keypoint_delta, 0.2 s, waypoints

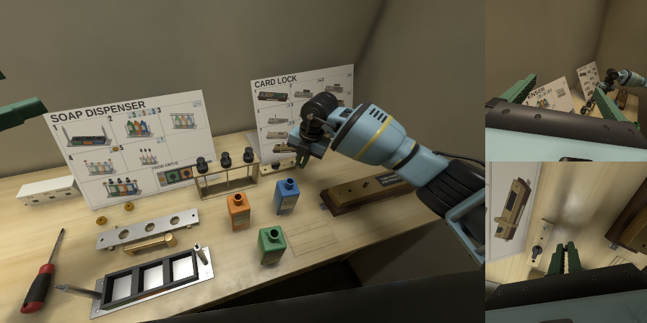R 195 475 417, 1 100 0, 82 0 -57, 8. L -328 130 253, 55 7 83, 82 14 -55, 110. Base. Head -7 48. Camera 551, 0 74 67, 100 0 0

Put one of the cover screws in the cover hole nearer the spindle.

R518492481500500489500500507 L500500500 B500500500
